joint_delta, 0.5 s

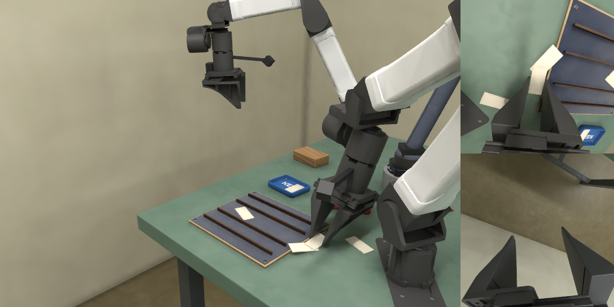R joints 0 28 72 83 90 2, 399 -296 915, -4 0 -100, 3 100 0, 75. L joints 61 -30 154 51 105 -64, 193 231 816, 27 6 -96, 80 -57 19, 24. Camera 237 858 1212, 16 -92 -37, -99 -16 -2

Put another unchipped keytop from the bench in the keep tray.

L500497470539500501496
